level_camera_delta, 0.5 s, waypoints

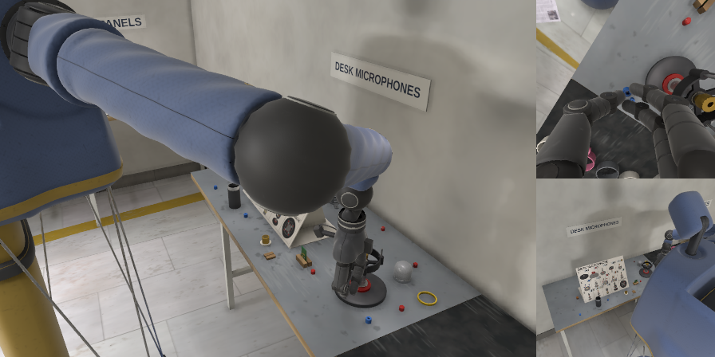R 169 686 777, 0 100 4, 51 -3 86, 0, tips 0 -12 176, 15 15 178, -15 4 175. Base. Camera 797, -1 45 89, 100 3 0

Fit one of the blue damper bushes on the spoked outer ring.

R553431551504504500500t500507497i500489496m500499500 B500500500
